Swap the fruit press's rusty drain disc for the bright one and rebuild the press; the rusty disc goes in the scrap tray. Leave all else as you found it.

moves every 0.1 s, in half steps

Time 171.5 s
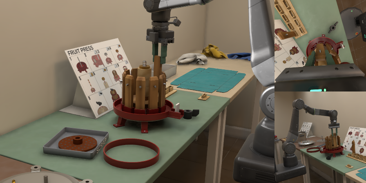C516 R523577625500600500568500426033e588486567

R501526485500492500500
R501520496
R501510498
hold
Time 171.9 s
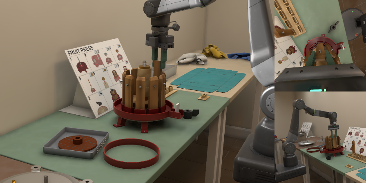C516 R523581623500600500569500428033e587487567

R503498499
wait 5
R502500501
hold
R503498499
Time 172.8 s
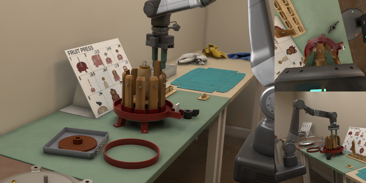C516 R523581624500600500569500427033e587487567

hold
hold
R503500499
R504504499
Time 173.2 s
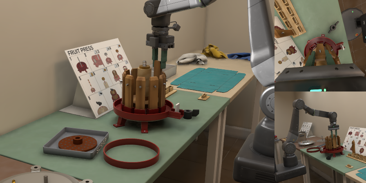C516 R523581624500600500569500427033e587487567

R504506499499498502500
R503508499
R501508498500500500500
R501508498
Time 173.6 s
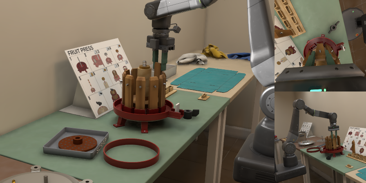C516 R524583624500600500569500428033e587487567

R501508498
R503510499
R503510499
R503510499
